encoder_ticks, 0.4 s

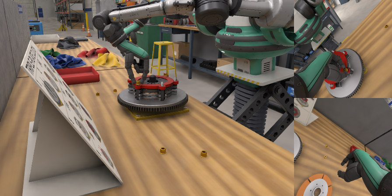R joints 132 85 -119 133 64 -72 61, 450 -291 161, -1 0 -100, 99 -16 -1, 10, tips 15 29 125, 15 64 125, 7 44 75, -10 40 67, -22 39 60. L joints 107 -5 -118 37 133 -115 -156, 520 39 122, 1 0 -100, 96 -26 1, 2, tips 15 -34 125, 16 -60 126, 7 -43 74, -10 -40 66, -21 -39 59. Torso joints 229. Base. Camera 796 820 342, -35 -88 -32, -93 37 -1
3553,3013,696,3557,2779,1224,2744,10,15,29,125,15,64,125,7,44,75,-10,40,67,-22,39,60,3268,1995,701,2469,3558,745,270,2,15,-34,125,16,-60,126,7,-43,74,-10,-40,66,-21,-39,59,229,0,0,2048

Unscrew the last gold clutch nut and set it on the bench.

3553,3011,696,3557,2779,1223,2745,10,15,29,125,15,64,125,6,44,74,-11,40,66,-21,39,60,3243,2103,804,2540,3599,838,587,0,16,-49,120,18,-45,121,7,-43,71,-10,-40,63,-20,-39,56,229,0,0,2048
